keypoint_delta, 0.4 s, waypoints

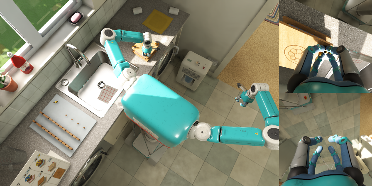R 646 1208 396, 0 100 0, 99 0 -14, 26, tips 0 -20 123, 20 0 123, 0 20 123, -20 0 123. L 26 1351 854, 0 100 1, 52 1 -85, 8, tips 0 11 122, 11 0 122, 0 -11 122, -11 0 124. Base. Camera 1438, -2 93 35, 100 3 0

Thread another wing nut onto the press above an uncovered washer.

R500500500495500501504500500t500500500i500500500m500500500r500500500 L498501500481500505520500495t499486492i480497487m498522486r523497486 B500500500
